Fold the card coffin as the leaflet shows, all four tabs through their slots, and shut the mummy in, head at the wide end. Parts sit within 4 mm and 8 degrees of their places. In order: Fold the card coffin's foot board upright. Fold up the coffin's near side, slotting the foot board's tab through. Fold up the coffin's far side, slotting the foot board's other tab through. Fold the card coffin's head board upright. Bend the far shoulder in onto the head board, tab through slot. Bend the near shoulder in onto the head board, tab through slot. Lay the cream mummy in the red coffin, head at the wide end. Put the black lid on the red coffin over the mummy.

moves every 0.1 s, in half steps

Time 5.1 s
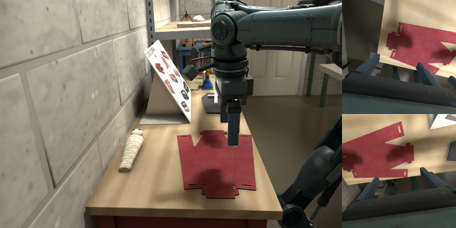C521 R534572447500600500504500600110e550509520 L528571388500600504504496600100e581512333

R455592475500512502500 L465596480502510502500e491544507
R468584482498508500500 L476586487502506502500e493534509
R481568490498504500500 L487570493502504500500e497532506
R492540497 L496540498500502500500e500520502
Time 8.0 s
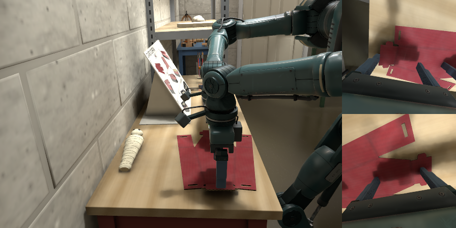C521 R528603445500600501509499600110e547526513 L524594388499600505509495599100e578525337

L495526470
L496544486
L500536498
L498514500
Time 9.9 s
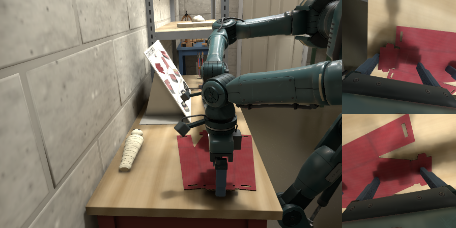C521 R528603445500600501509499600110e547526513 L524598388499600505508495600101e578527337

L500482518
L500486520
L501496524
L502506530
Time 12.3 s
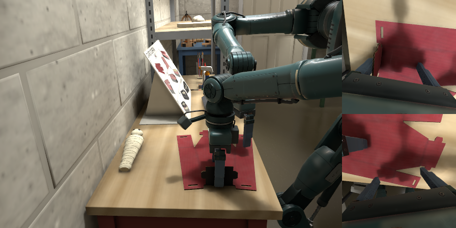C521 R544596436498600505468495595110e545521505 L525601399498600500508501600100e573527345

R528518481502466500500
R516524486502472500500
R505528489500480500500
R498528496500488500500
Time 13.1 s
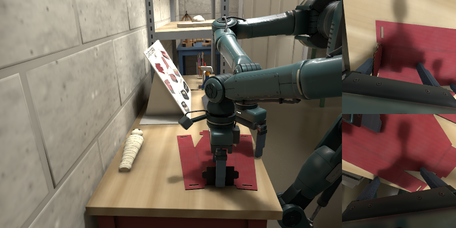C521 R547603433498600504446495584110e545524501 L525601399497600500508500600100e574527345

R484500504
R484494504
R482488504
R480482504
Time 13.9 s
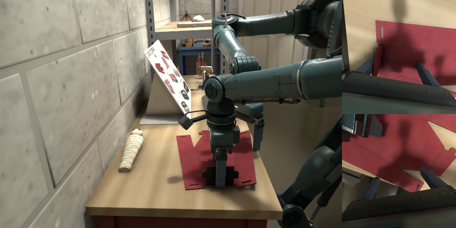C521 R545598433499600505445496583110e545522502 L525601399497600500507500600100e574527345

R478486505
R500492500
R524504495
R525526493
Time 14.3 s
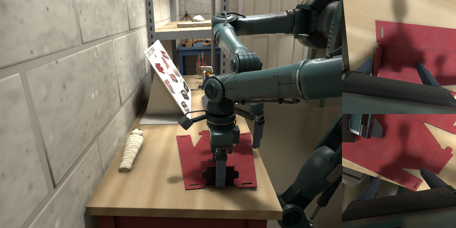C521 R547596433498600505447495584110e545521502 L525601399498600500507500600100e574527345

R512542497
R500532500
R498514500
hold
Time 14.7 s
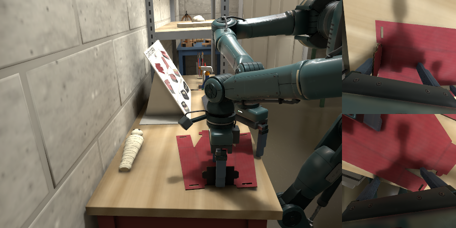C521 R548602432497600505447494585110e545524500 L525601399498600500507500600100e574527345

hold
R482502504500498500500
R469502508
R472494505500498500500
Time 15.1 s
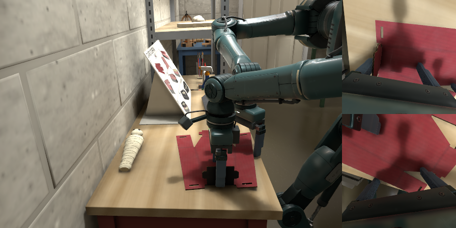C521 R546602433498600505446495584110e545524501 L525601399497600500507500600100e574527345

R476484505
R475480507
R473480507
R473482507
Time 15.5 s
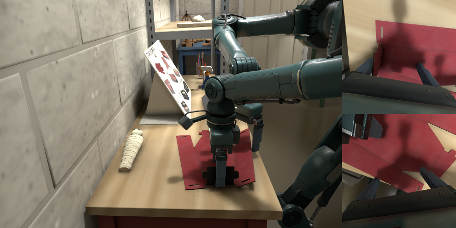C521 R545598433499600504444496583110e545522502 L525601399497600500507500600100e574527345

R471484507
R469490508
R465494510
R461494511
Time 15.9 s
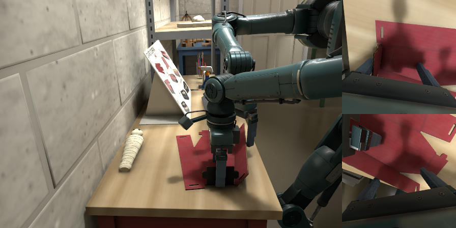C521 R540595434498600504445496583110e545520504 L525601399497600500507500600100e574527345

R461494511502504502500
R463496508
R467498508
R478500505
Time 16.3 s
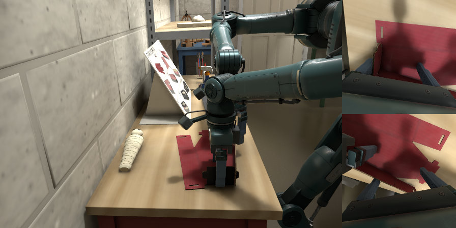C521 R534594435498600505445495583110e545520504 L525601399497600500507500600100e574527345

R484500504
hold
hold
R500482504500514504500e500480504 Le495508513
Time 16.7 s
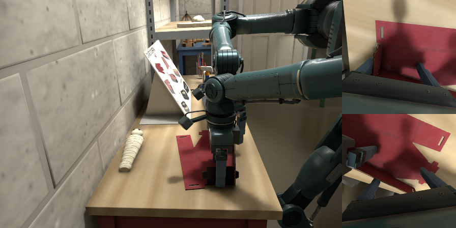C521 R534594435499600505445495583110e545520504 L525601399497600500507500600100e574527345

R513464505500524504500
R505456511500532504500 L509530493
R489464523500536500500 L505530493
R466478534500538500500 L504532496
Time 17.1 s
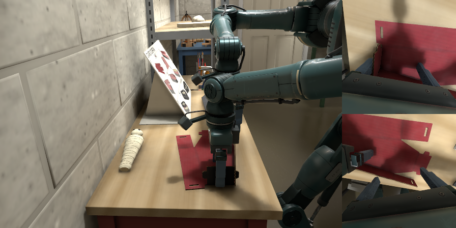C521 R534585439498600505466495594110e546515507 L525601399498600500507500600100e574527345

R450490540500538500500 L500532496
R440498535500538498500 L497532494
R435504528500538498500 L493532495
R429512516500536500500
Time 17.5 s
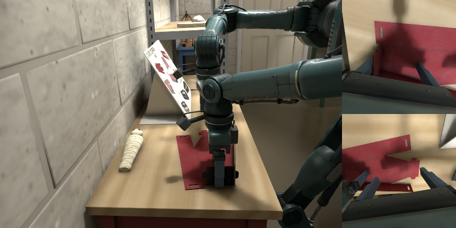C521 R522584446500600506494494600110e547515512 L525601399499600500509500600100e573528346

R424516503500536500500
R422522491500536500500 L497532494
R425528483500536500500
R435542481500536500500
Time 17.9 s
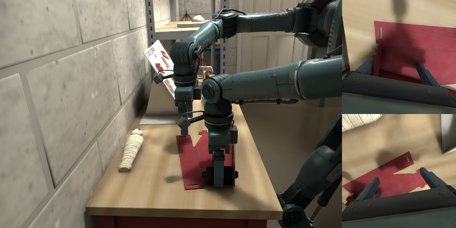C521 R506589444501600506521494598110e545518504 L525601399500600501509500600100e573528346

R452554483500536500500
R473558489500530500500
R489554493500524502500
R498544496
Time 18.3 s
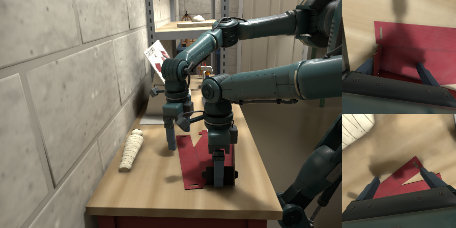C521 R502600443502600506541494591110e545525496 L525601399500600501509499600100e573528346

R500532500500504500500
R510518501
R518508500
R512502501
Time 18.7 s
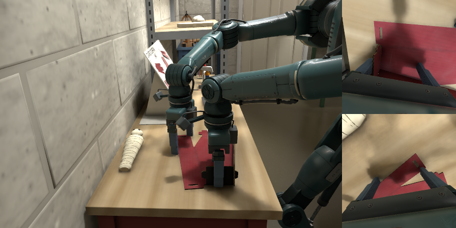C521 R504603442501600505542495591110e545527497 L525601399500600501509499600100e573528346

R504498502
R506494501
R508490501
R510488501
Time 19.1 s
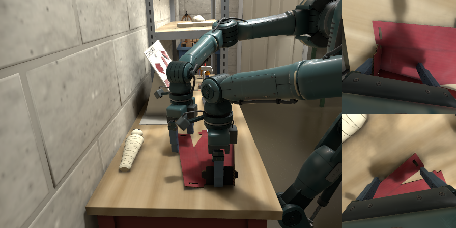C521 R504601443501600505543495590110e545526498 L525601399500600501509499600100e573528346

R514484502
R516484502
R516486502
R514490500
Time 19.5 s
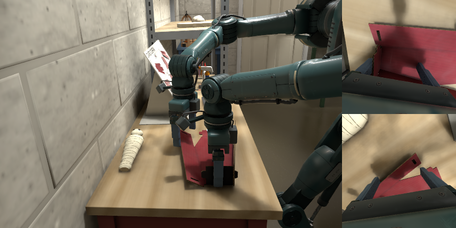C521 R506596443500600505543496590110e545523501 L525601400500600501510499600100e573528347

R510494501
R484498498
R455502497
R463526496
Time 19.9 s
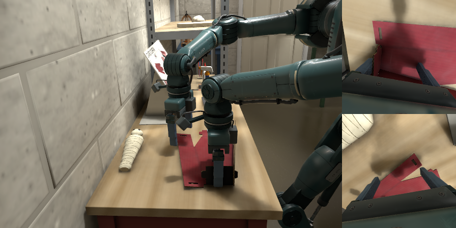C521 R502596442502600505542494591110e545523498 L525601400499600501510499600100e573528347

R486546500
R496538500
hold
hold
hold
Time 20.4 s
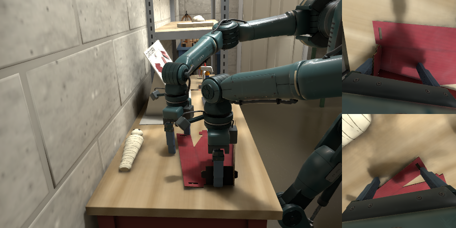C521 R502602442502600506541494591110e545527496 L524601400499600501510499600100e573528347

hold
R496504500
R494506501
hold
hold
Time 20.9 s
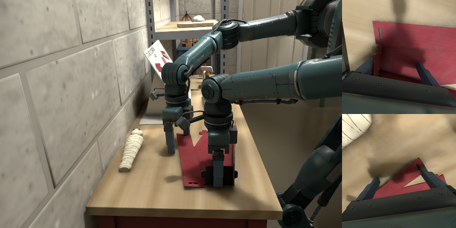C521 R501602443502600505541494591110e545527496 L524601400499600501510499600100e573528347

hold
R512506503
R525506507
R521498508500502500500
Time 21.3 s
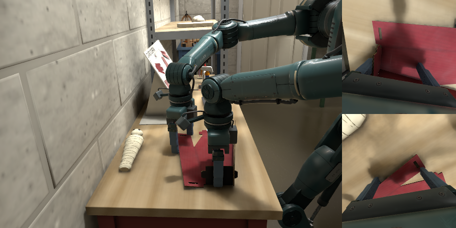C521 R504602443501600505542495591110e545527498 L524601400499600501510499600100e573528347

R515488506
R515484506
R517486506
R517488506
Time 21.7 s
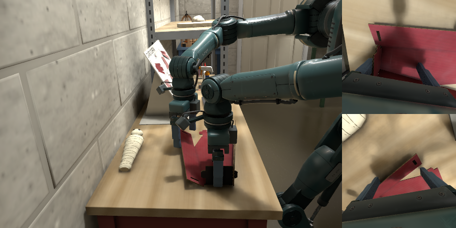C521 R506597443500600504543496590110e545524501 L524601400499600501510499599100e573528347

R519490506
R521492506e499486506
R525496507
R531498506
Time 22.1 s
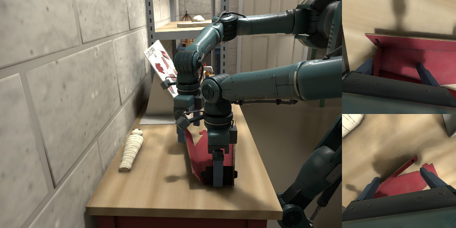C521 R510594444500600504543496590110e545521504 L524601400499600501510499599100e573528347

R535500506
R535502504
R530504502
R518504502
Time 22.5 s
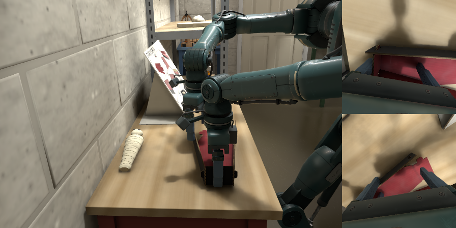C521 R516593444501600504543496590110e546520507 L524601400499600501510499599100e573528346

hold
hold
R494484499502506496460 L499504492492496501500
R486464500502516496460 L501474492494496501500
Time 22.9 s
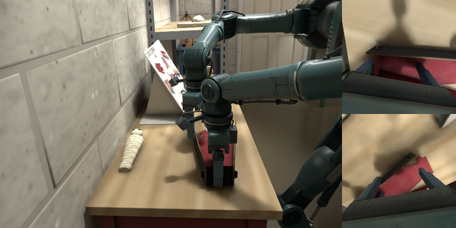C521 R516591444502600505547495588100e546519507 L524601399500600501510499600100e573528346

R488458516498526500460 L502434496498496500500
R496470537496532502468 L503408510502496502500
R498486555494534503500 L506434534
R495496561495534505500 L506472552
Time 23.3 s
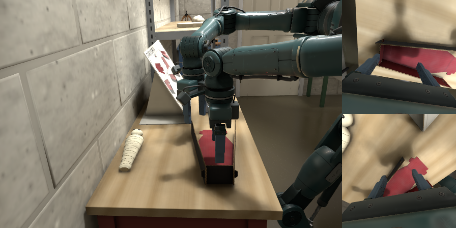C521 R515585452501600501566498575064e548516515 L526587404499600501508499600100e573521345

R496500565495536505500 L503494540
R496502565495536505500
R495504559497532506500
R496504549496524504500
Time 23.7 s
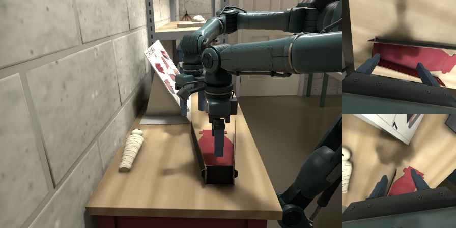C521 R514586465496600498582504557063e553516528 L526586407499600501508499600100e571520349

R497502529498514502500
hold
hold
hold
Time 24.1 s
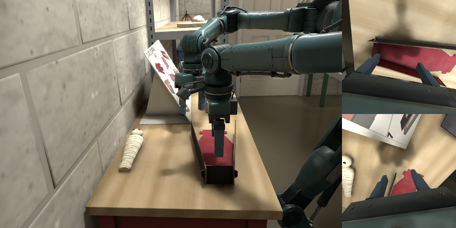C521 R513586468496600498585505553063e555516531 L526586407499600501508499600100e572521349

hold
R502500502 L502500502
R504500502
hold
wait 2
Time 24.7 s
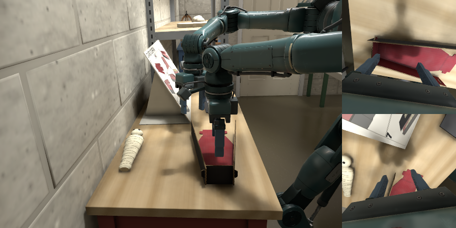C521 R514586468496600498584505553063e555516531 L526586407499600501508499600100e572520349

R506530501500504500500 L500522498500502498485
R510562501500510502500e498518498 L500544498
R508576501500510502500 L497566494
R506568499 L497572490
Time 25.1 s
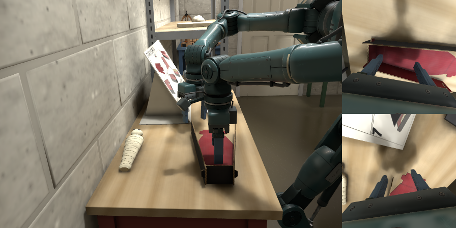C521 R515596468495600498587505549063e554520531 L525594406500600501508499600085e571525349

R504552500500502500500 L499566492
R500532498 L500548496
R499514488 L500528502
R496508480 L500528504
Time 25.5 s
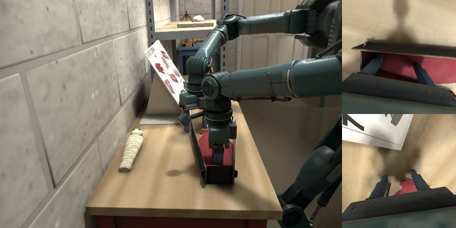C521 R516603468495600499587505548063e554523529 L525601405499600501508499600085e572529350

R498504482
R499502488
R498496496
R497490494
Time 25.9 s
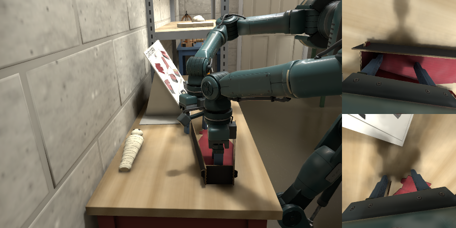C521 R516603466495600499587505549063e553523528 L525601405500600500508500600085e572529350

R497482490
R497478488
R496478484
R496482482
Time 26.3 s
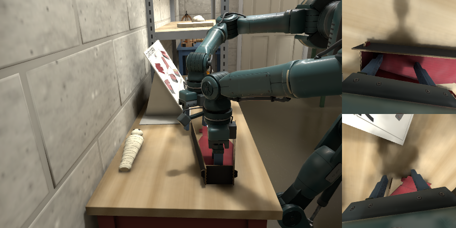C521 R516599465495600500587505549064e553521528 L525601405500600500508500600085e572529350

R498484482
R498488486
R499492506
R501502528
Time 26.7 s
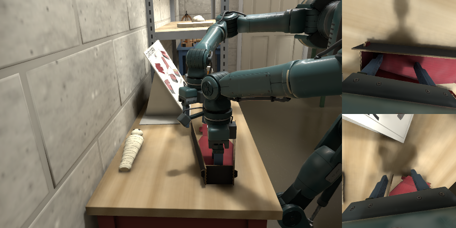C521 R516596465495600499587505549063e553520528 L525601405500600501508500600085e572529350

R499524528
R497544512
R496536502
hold
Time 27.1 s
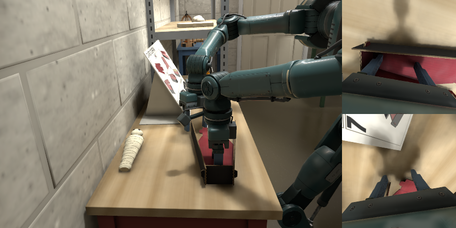C521 R516602468495600498587505548063e554523530 L525601405500600500508500600085e572529350

hold
hold
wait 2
R494504499
hold
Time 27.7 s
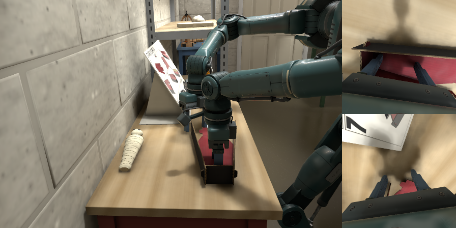C521 R516602468495600498587506548063e554523530 L525601405500600500508500600085e571529350

hold
hold
R497504488
R495504478
